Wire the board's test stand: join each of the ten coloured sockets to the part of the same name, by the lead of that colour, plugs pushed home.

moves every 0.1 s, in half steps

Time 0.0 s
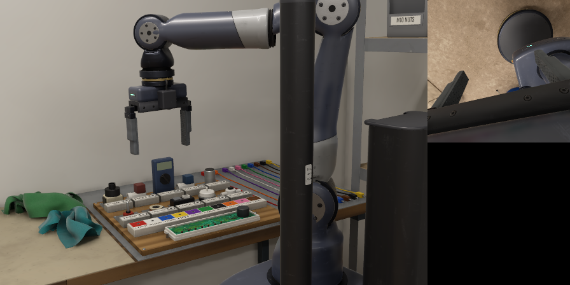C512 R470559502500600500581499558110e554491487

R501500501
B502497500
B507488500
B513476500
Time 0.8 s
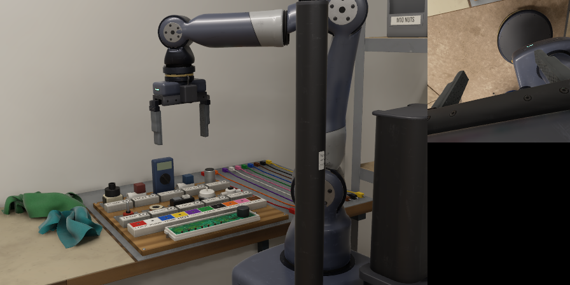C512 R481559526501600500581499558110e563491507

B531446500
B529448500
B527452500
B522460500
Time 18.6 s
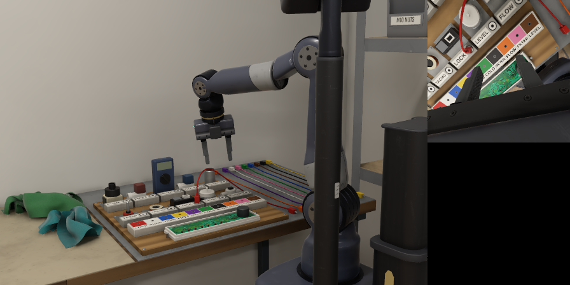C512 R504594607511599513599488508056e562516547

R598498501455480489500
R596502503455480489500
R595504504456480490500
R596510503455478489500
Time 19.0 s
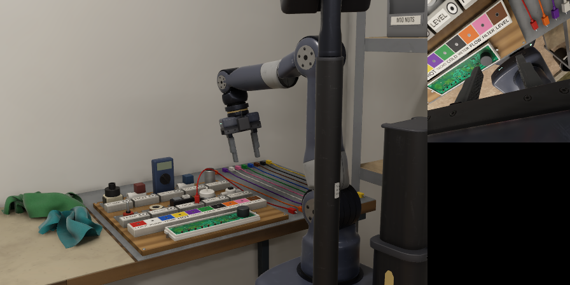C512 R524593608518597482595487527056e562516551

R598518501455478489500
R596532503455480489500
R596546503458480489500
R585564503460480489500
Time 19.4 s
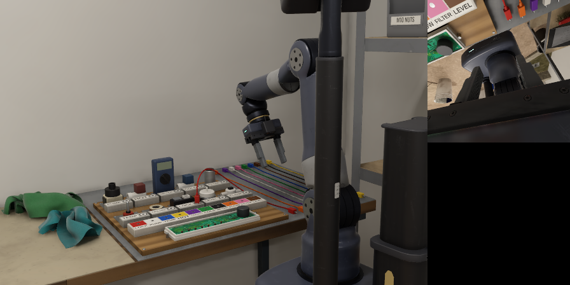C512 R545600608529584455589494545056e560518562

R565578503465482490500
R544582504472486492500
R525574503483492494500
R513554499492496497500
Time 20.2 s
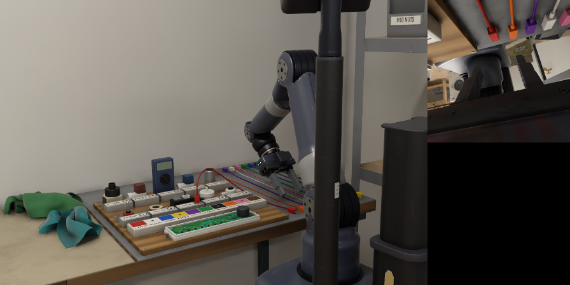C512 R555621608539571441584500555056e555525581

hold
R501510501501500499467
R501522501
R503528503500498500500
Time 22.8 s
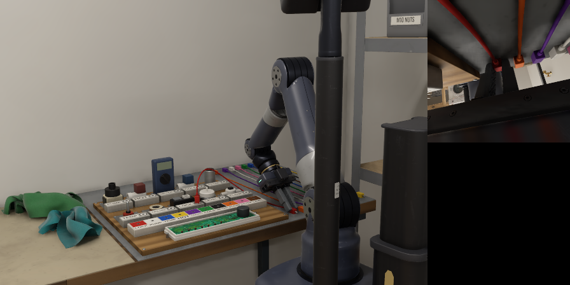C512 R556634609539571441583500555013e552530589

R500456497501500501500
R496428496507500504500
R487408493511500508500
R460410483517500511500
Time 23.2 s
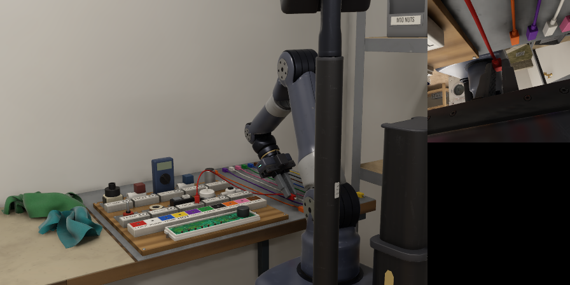C512 R555620609537575445583500556013e556524578

R434422476523502514500
R415438469525502517500
R405450468525502520500
R402460468528502520500
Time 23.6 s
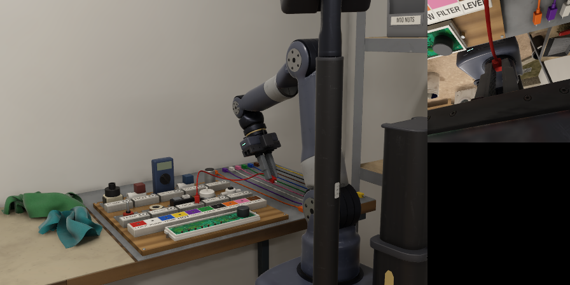C512 R537606603527587460584499555013e559517559

R402462468530502521500
R400462465531502523500
R398462466531504523500
R400464468534504523500
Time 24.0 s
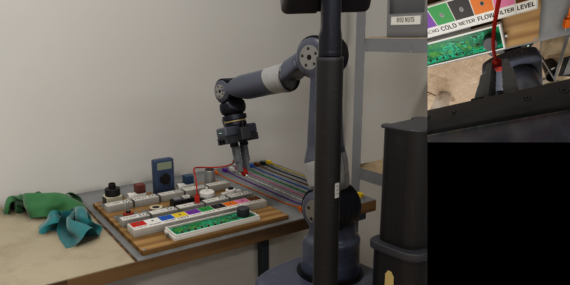C512 R516598596513597481585499553013e564515547

R400464468535502524500
R400464468535502524500
R398464469534502523500
R397468468534502523500
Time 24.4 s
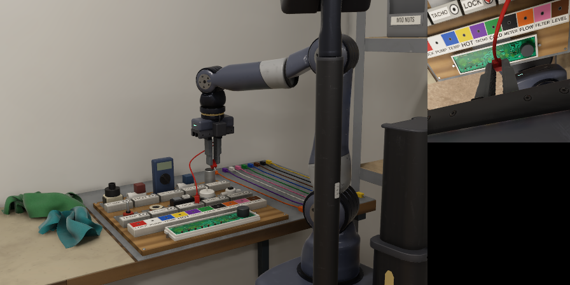C512 R494590588497600507585499552013e568515542

R398474469534502523500
R395482469534502523500
R391490468534502523500
R395504469531502520500
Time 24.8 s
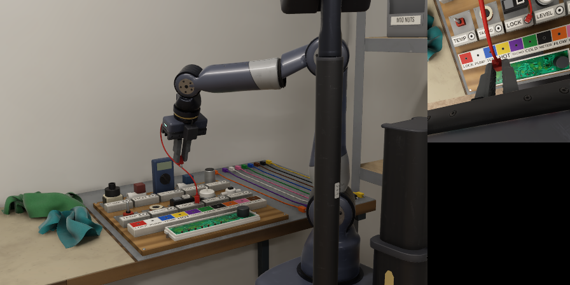C512 R471586581482593532586499551013e564515543

R398518469531502520500
R404540472530502518500
R417562476528502517500
R438584483527500516500
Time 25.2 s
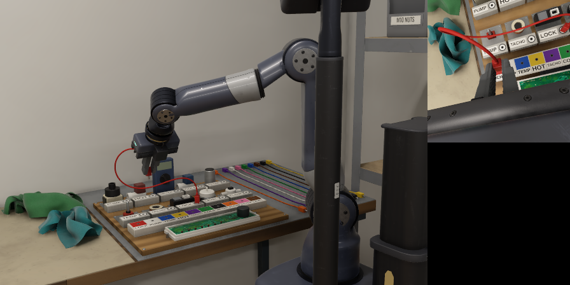C512 R451593574471581552587499549013e549517542

R458596489523500514500
R477594494516500510500
R492584497508500506500
R500560500
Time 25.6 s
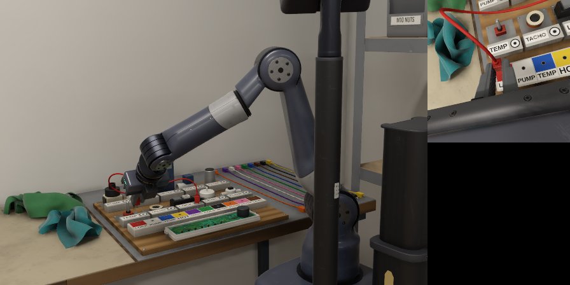C512 R445613572466571561587500549013e535522540

R503536503501500501500
R503516503
hold
hold
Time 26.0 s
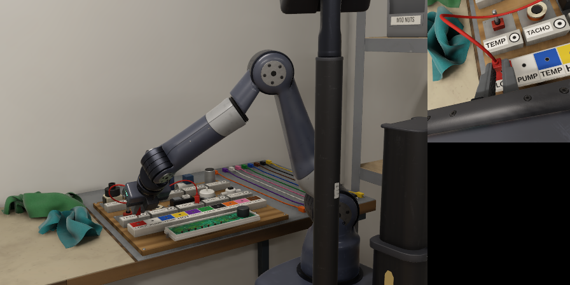C512 R445618572465571562587500549013e532523540

hold
hold
hold
R501498501
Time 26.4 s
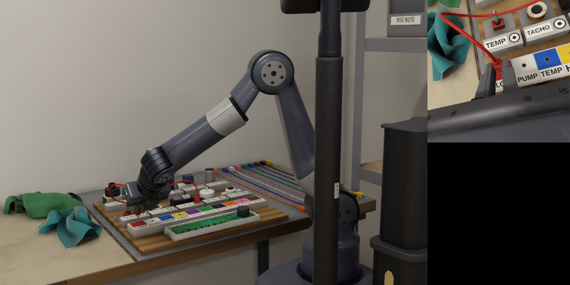C512 R445618572465571562587500549013e532523540

hold
hold
R503506500
R503512500
R501516499
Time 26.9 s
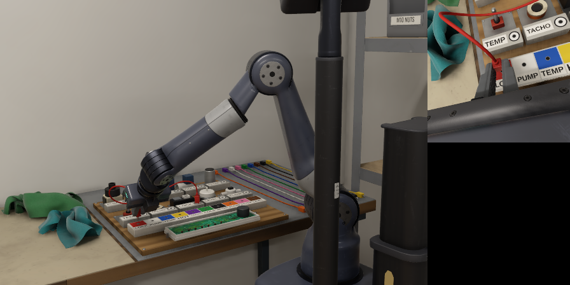C512 R445620572465571562587500549013e531523540

R500516500
R501516501
R503514503
R503512500
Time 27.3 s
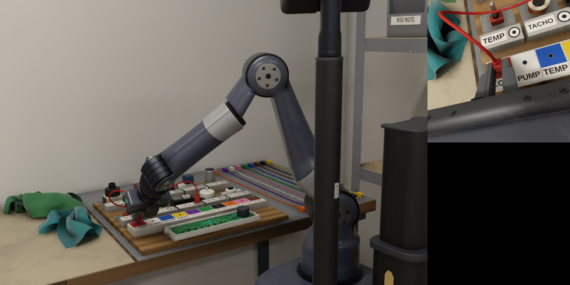C512 R445623572465571562587500549013e529524539

R503514500
hold
hold
R501508501
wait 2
R501514501
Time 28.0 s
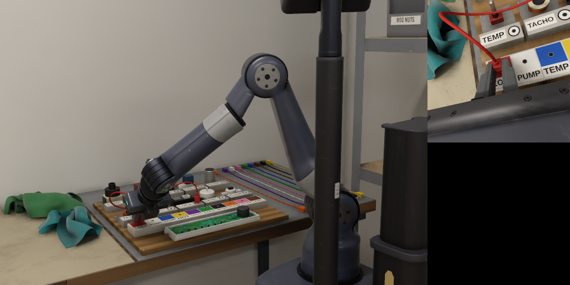C512 R445624572465570562587500549013e528525539

R501518501
R501522501
R501522501
R501520501
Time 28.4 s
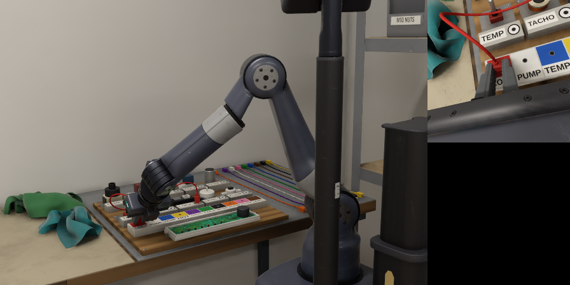C512 R445625572465569563587500549013e527525539

hold
hold
R501510501
R501502501497500497510
R501500501
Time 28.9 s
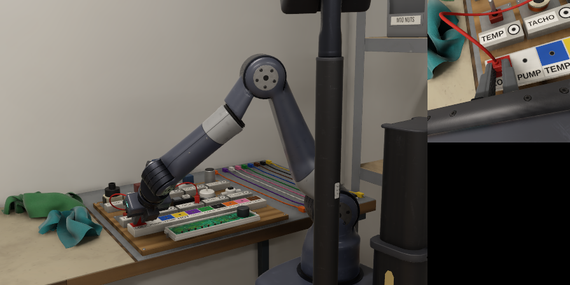C512 R445625572465570563587500549013e527525539

hold
hold
hold
hold
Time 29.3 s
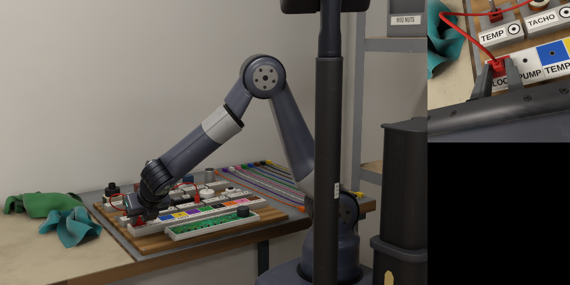C512 R445625572466570562587500549023e527525539

R508484489
R516466479499500499500
R517436475493500496500
R516410479484500493500
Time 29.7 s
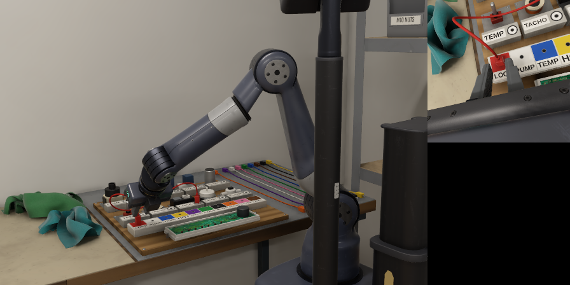C512 R447615568467573560587500549023e533522539

R514396489477498489500
R517398500473498484511
R540414514470498482500
R569436524467498482500
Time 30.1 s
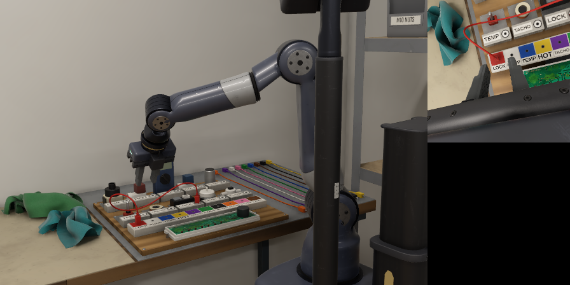C512 R453595569476587543587500550034e547518542

R591468534465498479500
R603492538462498476500
R603512538460498477500
R603520538459498476500
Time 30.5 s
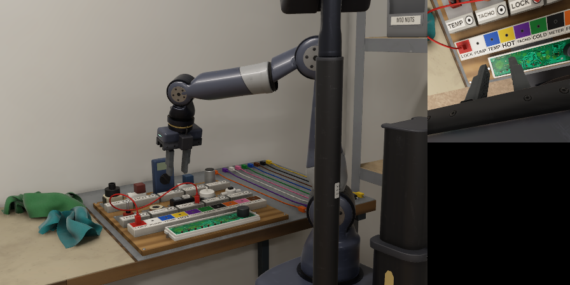C512 R472593576488597519586500551034e559516544

R605526539459498473500
R602526539459496473500
R605528539458498472500
R605528539458498472500
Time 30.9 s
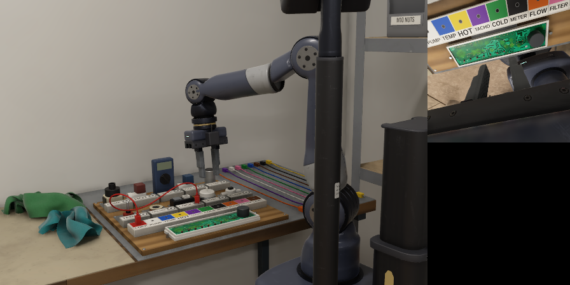C512 R497599585510598484585500552034e559516548

R606530541458498472500
R602528539460498472500
R602528539462498473500
R605530542462496473500
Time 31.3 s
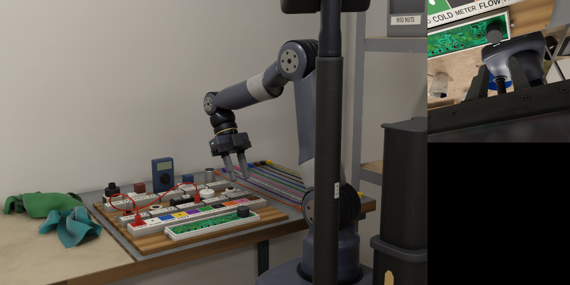C512 R519605594527585456584501553034e554518559

R605530542465496473500
R603530541467498476500
R605530542470498476500
R605530542473496479500
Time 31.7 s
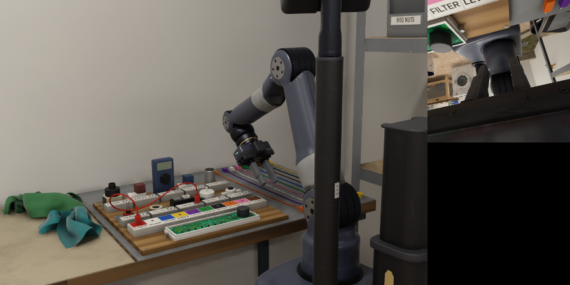C512 R541611603540567437584501554034e550523575

R603536541479496482500
R600542538486498486500
R583548532
R564552524
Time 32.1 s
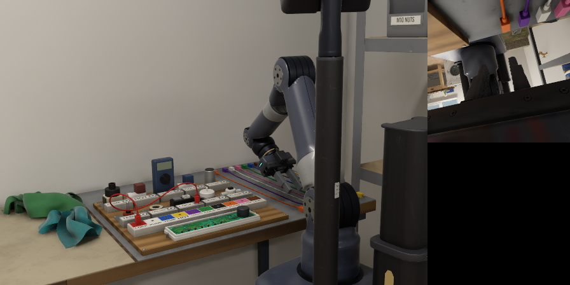C512 R560620610544558431584501555034e553529588

R538546516
R517532506
R507516501
R503506500
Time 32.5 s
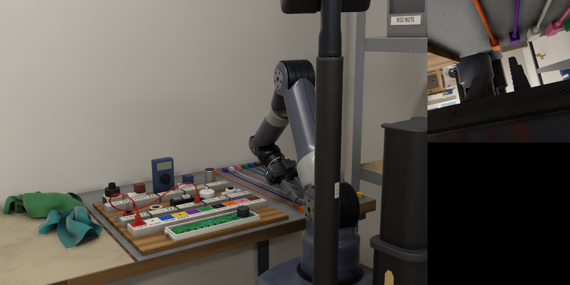C512 R563626611545558432583500555034e554532593

hold
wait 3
R500500497
hold
hold
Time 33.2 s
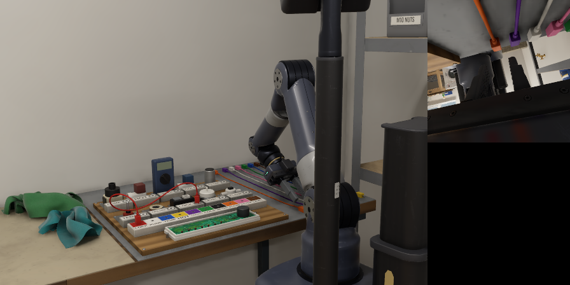C512 R563626611545558432583500555034e554532592

hold
R503512500499504499488
R506526500499508499500
R506528500500508500500
R501524499
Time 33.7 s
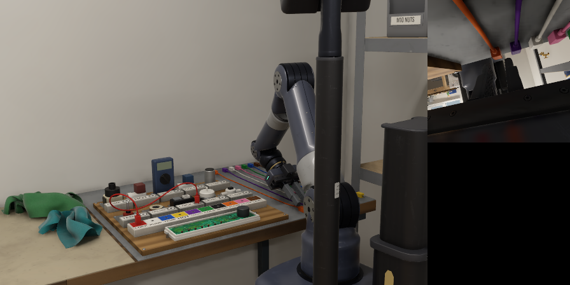C512 R564631611543557430586500552022e554534596

R501520499
R501514499
R501508499
R500504500
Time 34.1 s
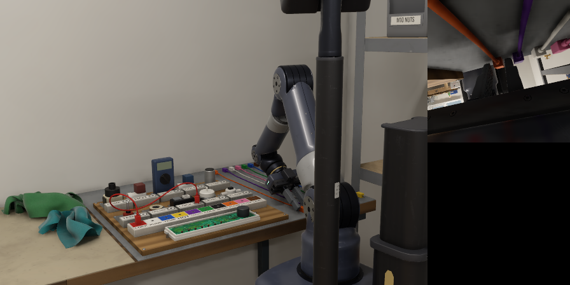C512 R564634611542557430586500551022e554536598

hold
hold
R501500499500500500478
hold
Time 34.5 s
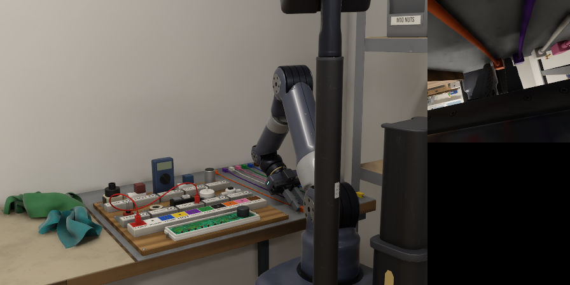C512 R564634611542557430586500552017e554536598

hold
hold
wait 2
R501480499
R500456497501500501500
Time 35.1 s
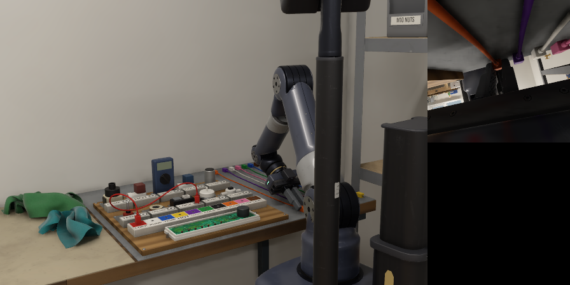C512 R564633611542557430586500552013e554535597

R497430497511500506500
R492412497521502510500
R472410494533504516500
R450420493540504520500
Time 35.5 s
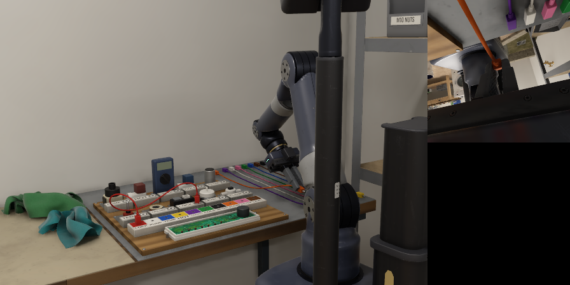C512 R561616611537570439587498550013e558524580

R436430493542504523500
R432440494545504523500
R431450496545504523500
R431454496544504524500
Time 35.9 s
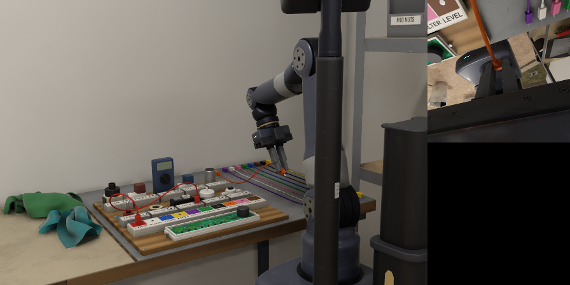C512 R546602610522591466588496547013e563517556

R432456497544504524500
R431458496545506523500
R428462496545506523500
R428470496544504524500
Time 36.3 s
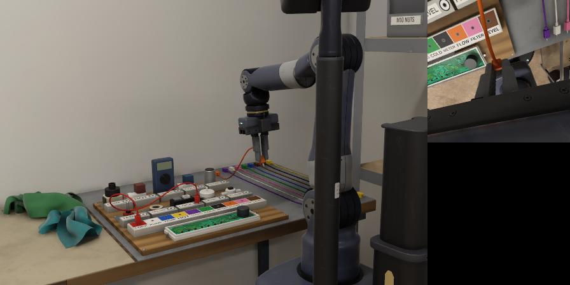C512 R531593609506600498591496542013e570515539

R425488499545504523500
R422506499545504523500
R431534499542504523500
R446560500541504521500
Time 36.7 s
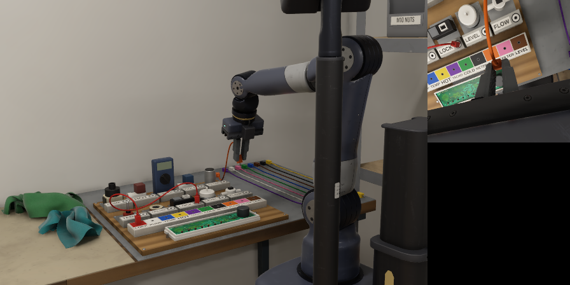C512 R515595608490595531592497538013e578516532

R466576503535504518500
R480584503533502516500
R490582501523502511500
R497574500513500507500
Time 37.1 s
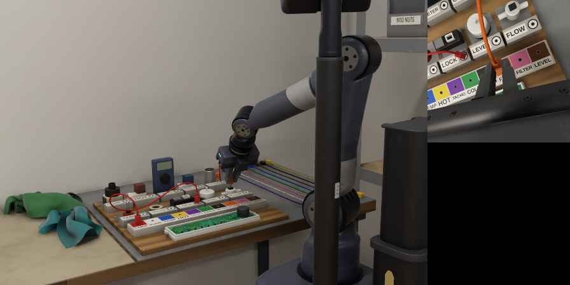C512 R509611608480583552593500536013e578516535

R501554501
R501536501
hold
R503504500
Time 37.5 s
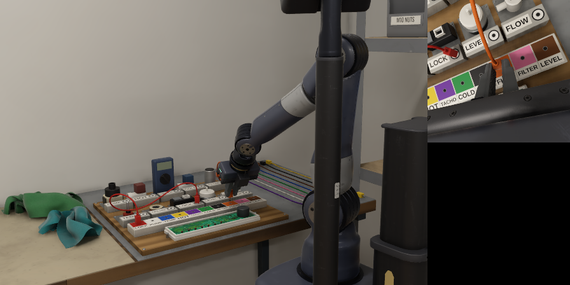C512 R509620608479582553593500536013e572515539

R503500500
hold
hold
hold
R500508500
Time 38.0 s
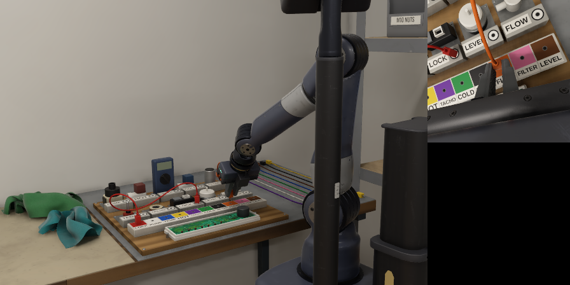C512 R509620608479582553593500536013e573515539

R500514500
R500516500
R500514500
R500514500
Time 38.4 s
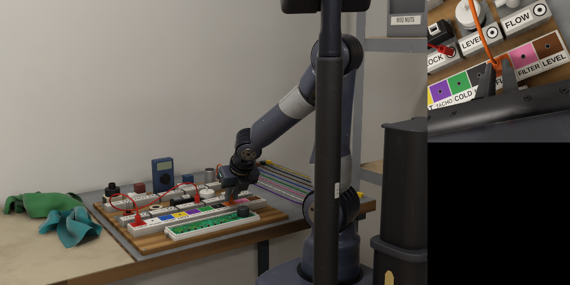C512 R509623608479582553593500536013e570515541

R500516500
R500514500500500500500
hold
hold
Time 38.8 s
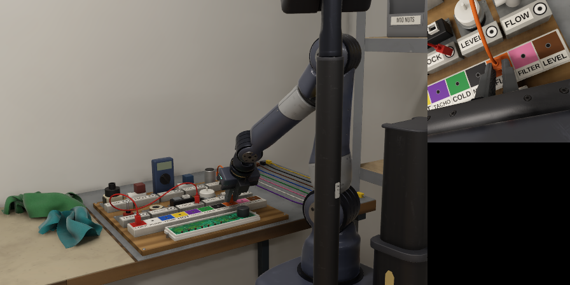C512 R509624608479581554593500536013e569515541

R500514500
R500520500
R500522500
R500522500
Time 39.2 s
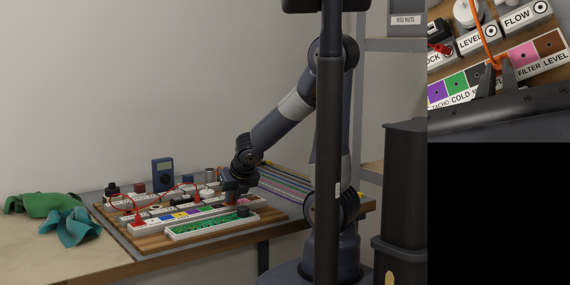C512 R509625608479581555593500536013e568515542

hold
hold
R500512500
R500504500496500499510
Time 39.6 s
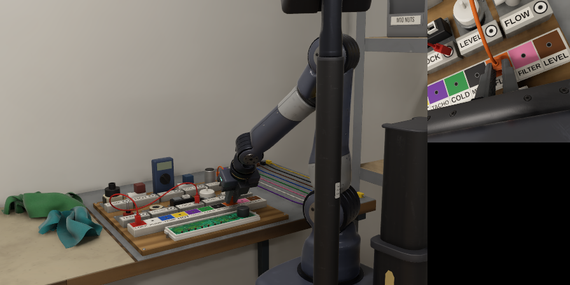C512 R509625608479581555593500536014e568515542

R500502500
hold
hold
hold
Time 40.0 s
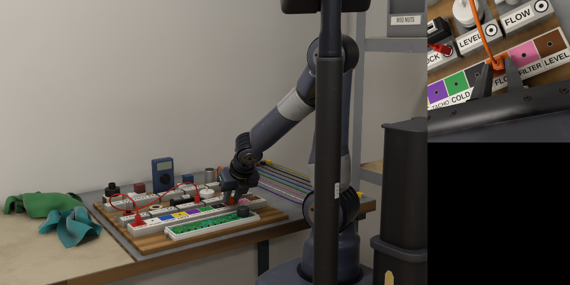C512 R509625608479582554593500536023e568515542

hold
R507482490
R508462480500498497500
R511432477501492493500
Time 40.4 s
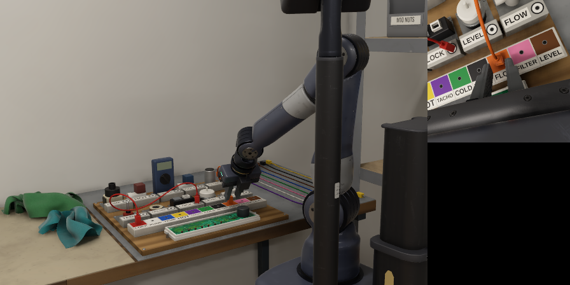C512 R510619605480582554593498537023e573515539

R508410483503482486500
R506400500504474476500
R500406523506468469511
R497426551507466467500
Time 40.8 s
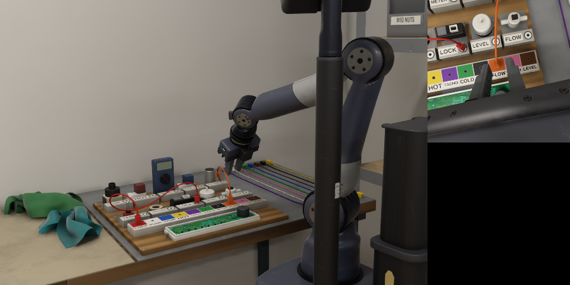C512 R511601606483583553584483552025e584517531

R497444574508464466500
R496462586510462465500
R496472589510462465500
R496480589510462465500
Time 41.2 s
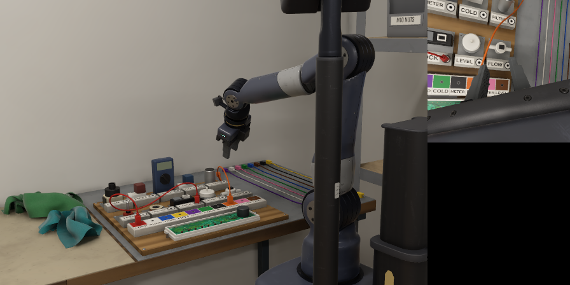C512 R509591626490583555556459572034e575515536

R496484586510460465500
R494486582510460465500
R494488582511462463500
R496488581510462465500
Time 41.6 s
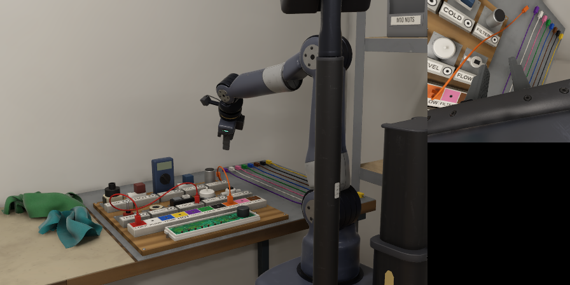C512 R508589644496581558519444580034e565515546

R496486581510462465500
R496486578510462465500
R494488576510462465500
R494490576510462465500
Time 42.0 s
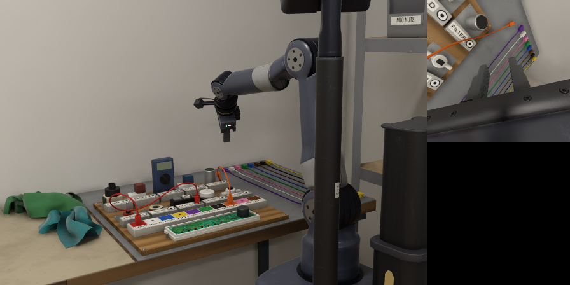C512 R507586661500578563481439577034e557517557

R496490578510460465500
R496494578510460465500
R496496578510462465500
R494502579510462465500
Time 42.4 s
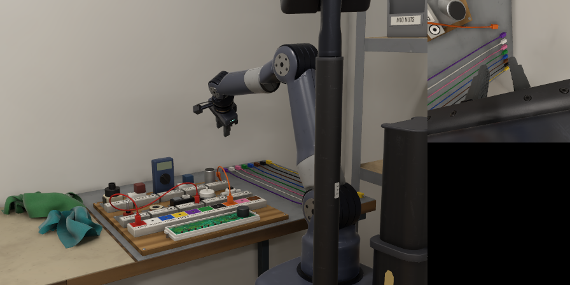C512 R506585678501574567444444562034e551521568

R494508579510462465500
R494514579510462465500
R493522581510462465500
R493534578510462465500
